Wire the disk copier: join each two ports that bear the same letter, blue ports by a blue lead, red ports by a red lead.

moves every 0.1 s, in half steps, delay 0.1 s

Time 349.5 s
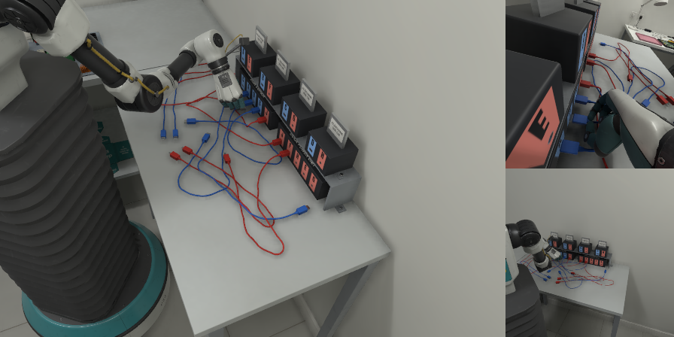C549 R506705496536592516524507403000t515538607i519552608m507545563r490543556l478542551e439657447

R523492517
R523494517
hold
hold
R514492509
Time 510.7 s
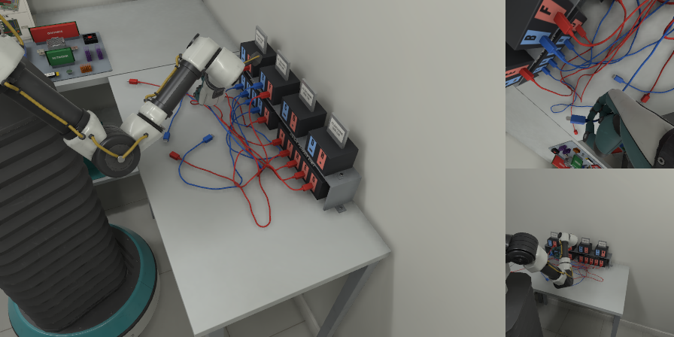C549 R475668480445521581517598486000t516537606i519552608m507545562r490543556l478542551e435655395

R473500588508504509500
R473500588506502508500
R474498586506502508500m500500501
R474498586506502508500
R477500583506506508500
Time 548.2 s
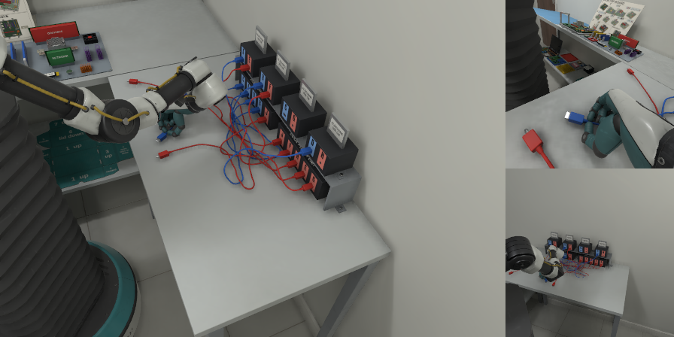C549 R448710464473591470421497561000t518535606i519551608m506543574r490540566l479539559e432648409

R499484499t501511495i502491494
R497462500t501507497i502494496m500500497r500500497l501500497
R501438504500506500500t500505499i501496498m500500497r500500497l501500497
R504424507500520500500m500500497
R507428507500538500500m500500497r500500497l500500498
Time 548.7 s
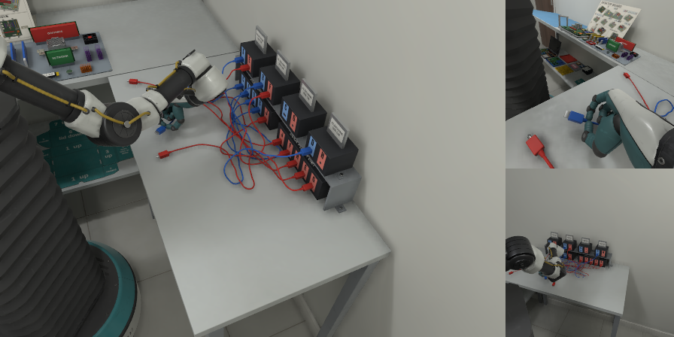C549 R449702465472591470422497563000t518537606i521551608m506543569r490540562l479539556e433648406

R508450500500556500500t500506497i500494496m500500497r500500497l500500498
R506474494500566500500t501507497i501493496m500500497l500500498
R506482491500570500500t501508496i501492495m500500497r500501498l500501498
R507482493500570500500t501509495i501491494
R510482493500572500500t501510495m500501498r500501499l500501499
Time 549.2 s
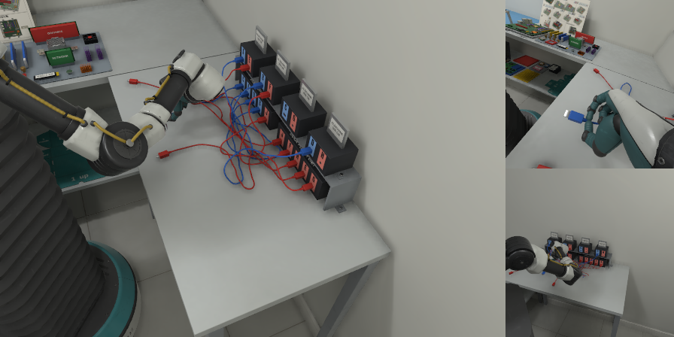C549 R450693465462592487462498593000t518537607i521551608m506543565r490540558l479540553e442643383

R513484493500572500500t501511494i501490493r500501499l500501499
R515484490501570499500m500501499
R520482491501568499500m500501499r499501499l500501499
R523482491500564500500r499501499l500501499
R525484491501562501500
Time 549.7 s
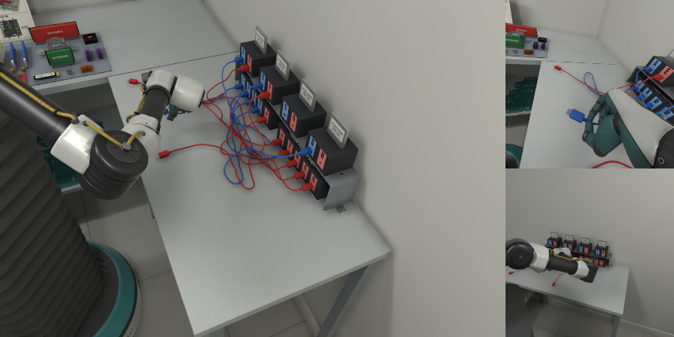C549 R455689464462592510521498598000t518538606i519551608m506545563r490541557l478541551e448629360

R528486488501560501500r500502499
R531484488500560500500
R538484487500560500500
R542484485500562500500
R548484483500566500500
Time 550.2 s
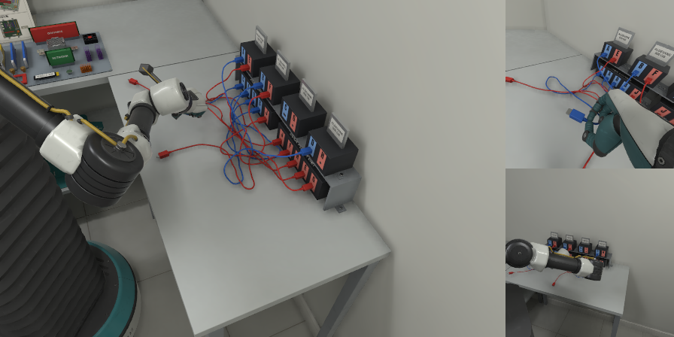C549 R464686461471592528566498575000t518538606i519551608m506545562r490543556l478542551e449622352

R549482484500568500500
R552482484500572500500
R551482482499570501500
R552482484499572501500
R552482484499572499500
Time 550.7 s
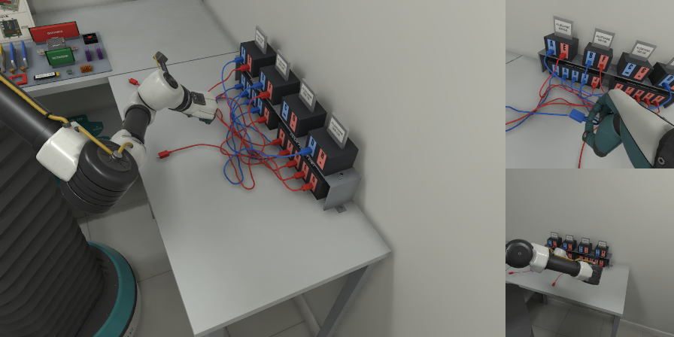C549 R477682456491592538597499525000t518538606i519551608m506545562r490543556l478542551e446626352

R551484485500572500500
R551484485499570501500
R552484487499570501500
R552484487499570501500
R551484485499572501500
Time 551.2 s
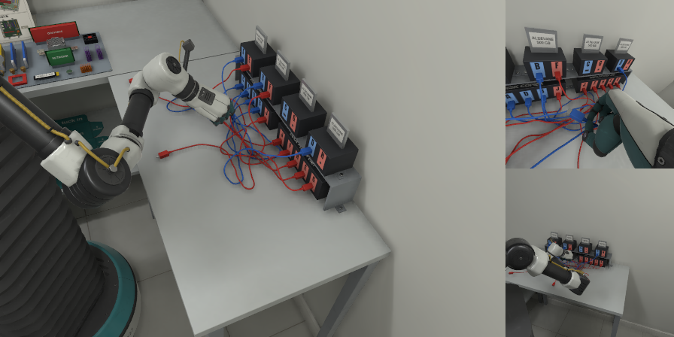C549 R492678452514592537594500465000t518538606i519551608m506545562r490543556l478542551e437644365

R549482487499570501500
R551482488499572501500
R551482488499570501500
R551484488500568500500
R552484490499566499500t501509495i502491494
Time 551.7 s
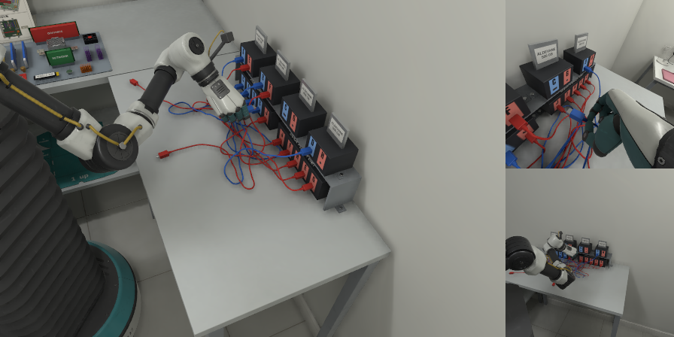C549 R506674448531592522557501418000t518538606i519551608m506545562r490543556l478542551e434650389

R554496494499556499500t500506497i501494496
R554516505500536500500t500505498i501495497
R547530512500518500500i501494496
R537532514t501507497i502493496
R523522511t501508496i502492495
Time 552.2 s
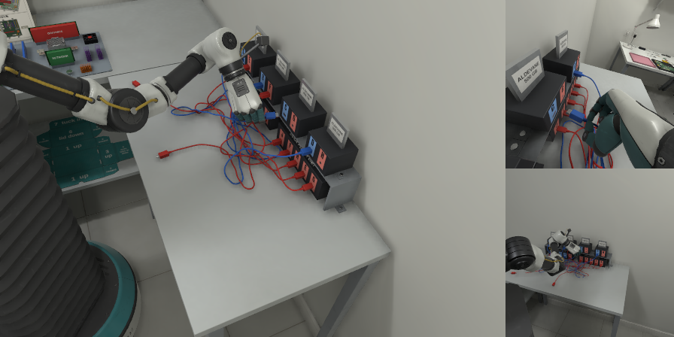C549 R519678448537593510525501403000t518537607i519551608m506545562r490543556l478542551e437642412

Rt501509495i501491494
R501498499t500508496i499492495
Rt501505497i501495496
hold
hold
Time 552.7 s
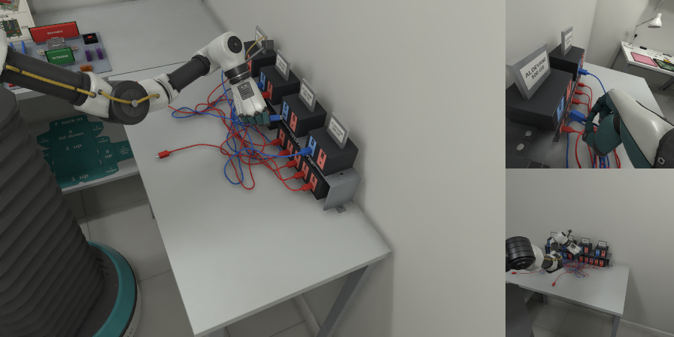C549 R522680450537592510525500403000t518537607i519551608m506545562r490543556l478542551e437640416

hold
Rt500505498
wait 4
R497496497
R499496496
hold
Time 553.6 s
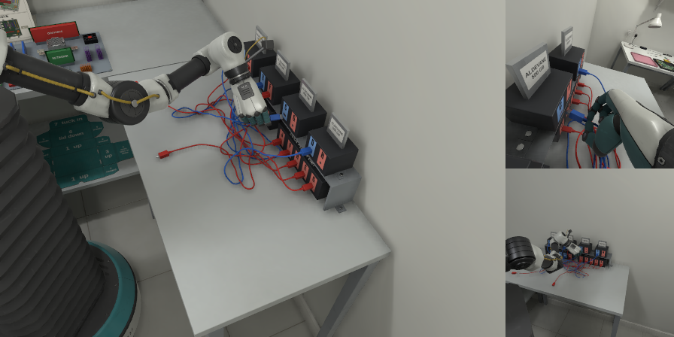C549 R522680449537592510525500403000t518537606i520551608m506545562r490543556l478542551e437640416

hold
hold
R494494497490498499500
R491492497480494495500
R489492497472490492500
R486492494466490489500
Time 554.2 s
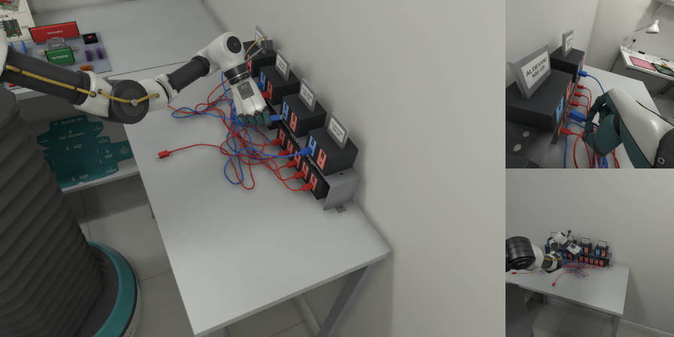C549 R522680449538592505527494404000t518537606i520551608m506545562r490543556l478542551e436640417

R487490493463490486500
R486492492464488485500
R486494492464488482500
R486496492466488483500
R489494494472490483500
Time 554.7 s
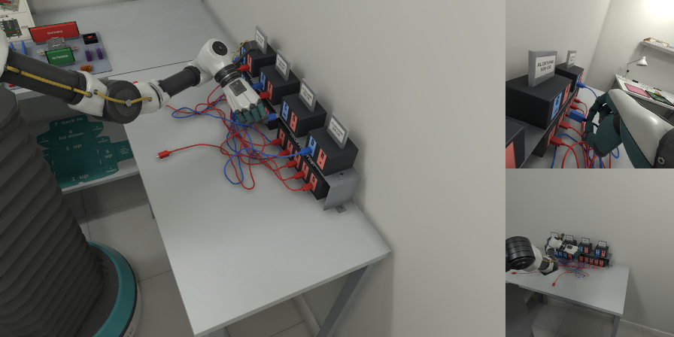C549 R519679447549586482533463413000t518537606i520551608m506545562r490543556l478542551e431643420

R489494494480492486500
R491494494489496492500
hold
R499496499
hold
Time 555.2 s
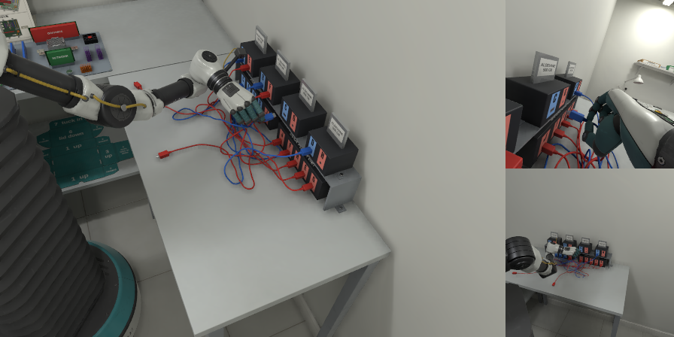C549 R518678445557577472534447423000t518537606i520551608m506545562r490543556l478542551e428646420

hold
hold
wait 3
R483500492507496504500
R467504485517492508500
R450508476524488512500
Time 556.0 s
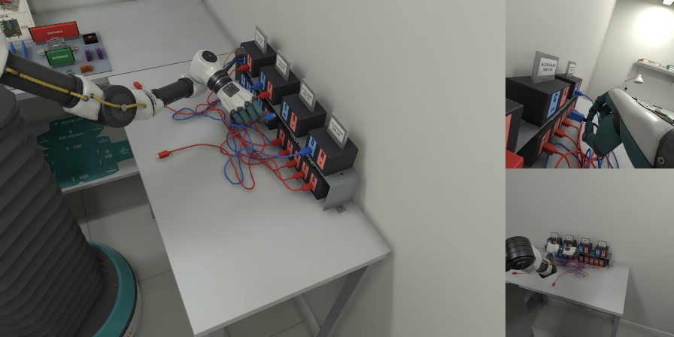C549 R517678445557578474535448422000t518537606i520551608m506545562r490543556l478542551e428647418

R443508475530486515500
R435514472531484519500t500506497i500493496
R426520470534482519500t501507496i501492495
R420530467531484519500t501509496
R420540467526486517500t501510495i502491494
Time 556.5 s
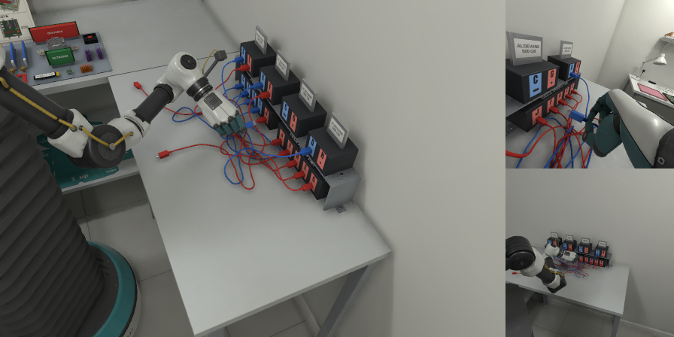C549 R503683440547588501550474417000t518537606i519551608m506545562r490543556l478542551e425656393

R426546470519490513500i502490493
R430552471513494510500t501511494i502489493
R436554474510496507500t501508496i502491495
R446556475509498506500t501505498i501494497
R457554481
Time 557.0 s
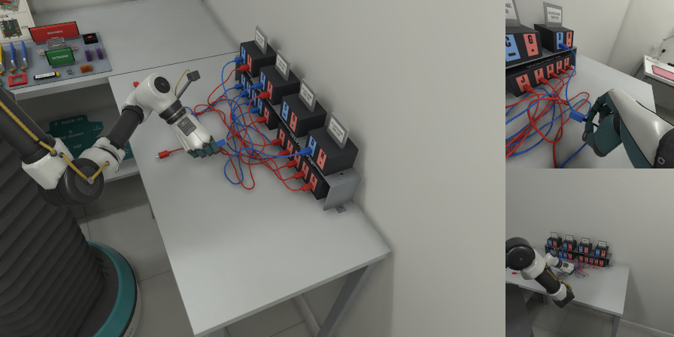C549 R485695433537591519559493419000t518538606i519551608m506545562r490543556l478542551e417659372

R476546490503500503500
R489540497t500506497
R496534501
R499528501
R500514503
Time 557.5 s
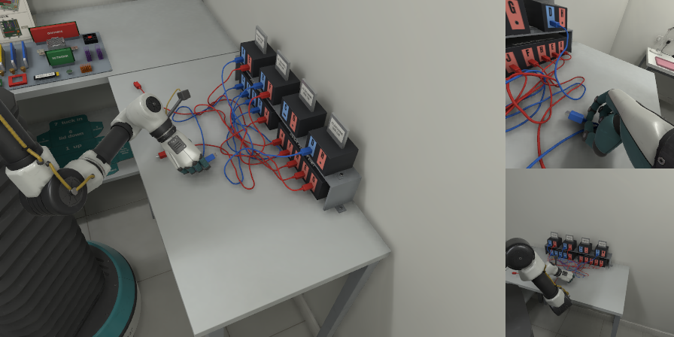C549 R479707430535591522559497419000t518537607i521551609m506545562r490543556l478542551e410662369

Rt500505497i500495496m500500501r500500501l500500501
Rt500502498i499499498m500499504r500498504l500500502
Rt500498499i499505499m500499506r500496505l501497504
Rt500496500i499509500m500498508r500498508l501498507
Ri499510501m500500506r500499506
